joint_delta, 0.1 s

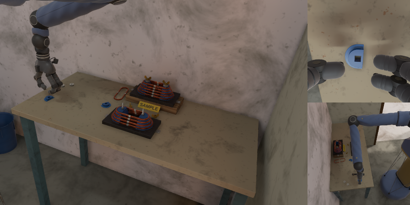R joints 86 31 -114 105 -66 -11 -81, 678 -132 52, 0 0 -100, -45 -90 0, 38, tips 0 -31 158, 15 29 160, -15 29 160. Torso joints 840. Base. Camera -435 -689 702, 86 0 -51, 5 -99 9

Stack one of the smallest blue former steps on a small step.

R495495498494509495499501i500500500m500500500 B500500500
